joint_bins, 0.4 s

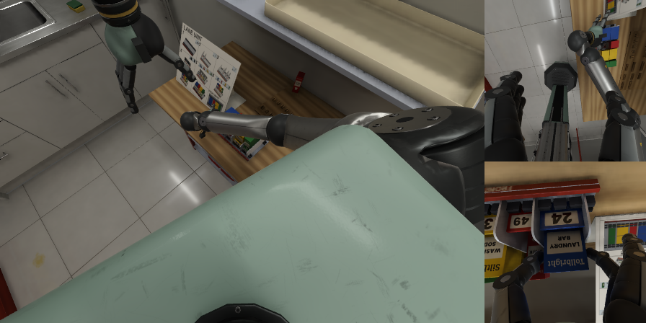R joints 38 14 -62 62 -5 -97 34, 612 -242 92, 20 -70 -69, 96 26 2, 64, tips 0 -43 145, 23 90 139, 0 40 146, -23 96 135. L joints 131 3 -110 92 -71 40 -91, 484 -39 503, 0 0 -100, 0 -100 0, 126, tips 0 76 145, 23 -74 147, 0 -74 147, -23 -74 147. Torso joints 915. Base. Head -31 66. Camera 107 -32 818, 35 -21 -91, -52 -86 0

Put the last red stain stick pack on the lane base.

127 138 141 162 124 103 119 115 128 132 128 128 136 122 128 124 128 128 129 126 128 128 128 128 128 128 128 255 128 128 128 128 128 128 128 128 128 128 128 128 128 128 128 128 128 128
